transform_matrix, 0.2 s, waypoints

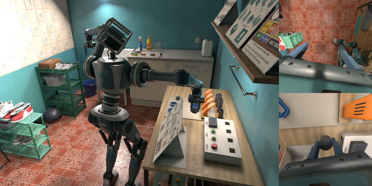R 243 -566 113, -1 1 -100, 40 -92 -1, 40. L 314 474 412, 0 0 -100, 0 -100 0, 110. Base. Camera -1070 -838 870, 79 45 -43, 49 -87 -3
right matrix: 0.915 0.403 -0.006 0.243 0.403 -0.915 0.009 -0.566 -0.002 -0.011 -1.000 0.113; gripper: 0.040
left matrix: 1.000 -0.002 0.000 0.314 -0.002 -1.000 0.002 0.474 0.000 -0.002 -1.000 0.412; gripper: 0.110
base: 0.000 0.000 0.000

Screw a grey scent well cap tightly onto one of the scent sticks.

right matrix: 0.843 0.538 -0.008 0.203 0.538 -0.843 0.007 -0.599 -0.003 -0.010 -1.000 0.118; gripper: 0.030
